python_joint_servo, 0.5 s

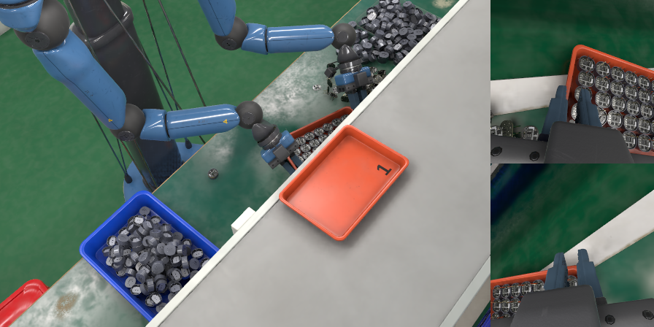R joints -46 7 85 -37 -57 85, 526 82 60, 75 5 -66, -29 -87 -40, 16. L joints 36 4 90 42 -77 -53, 524 357 60, 61 -37 -71, -32 -93 21, 16. Torso joints 677. Camera 1049 -528 1330, -44 35 -83, 74 67 -11
right.servo_j([-0.800, 0.120, 1.479, -0.645, -0.996, 1.477])
right.gripper.move(0.016)
left.servo_j([0.625, 0.066, 1.578, 0.733, -1.342, -0.933])
left.gripper.move(0.016)
torso.move(0.677)

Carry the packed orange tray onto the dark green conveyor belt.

right.servo_j([-0.955, 0.130, 1.400, -0.770, -1.132, 1.660])
left.servo_j([0.675, 0.062, 1.502, 0.766, -1.344, -1.057])
